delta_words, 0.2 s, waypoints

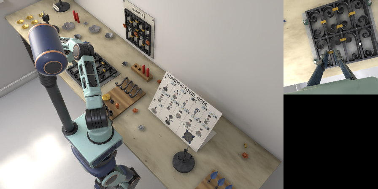R -472 1405 1321, 21 96 18, 67 -1 -74, 22. Base. Camera 1468, 0 80 60, 100 0 0

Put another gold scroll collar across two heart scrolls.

R left 1 down 3 away 2 tipaway 0 close 22 B500500500
